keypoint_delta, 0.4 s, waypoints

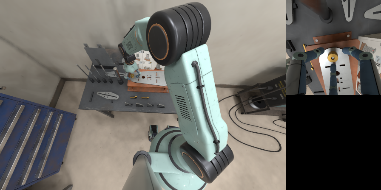R -82 626 412, -1 100 0, 66 1 75, 56, tips 0 -36 147, 31 18 146, -31 18 146. Base. Camera 1500, 0 93 37, 100 0 0

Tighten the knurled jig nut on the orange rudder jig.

R500500499509500512491500490t500507499i493496500m507497500 B500500500
